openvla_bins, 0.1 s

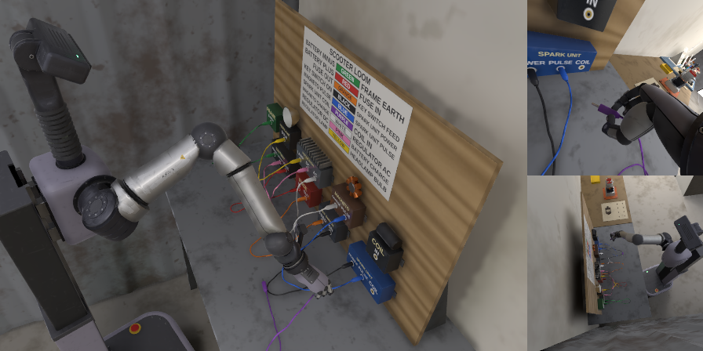R 148 300 1095, 17 61 77, 75 43 -51, 2, tips 14 27 90, 16 46 92, 5 38 53, -8 36 47. Base. Camera 1062, 0 -76 -65

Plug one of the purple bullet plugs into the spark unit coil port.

141 133 133 134 147 133 0 128 128 128 128 128 128 128 128 128 128 128 128 128 128 128
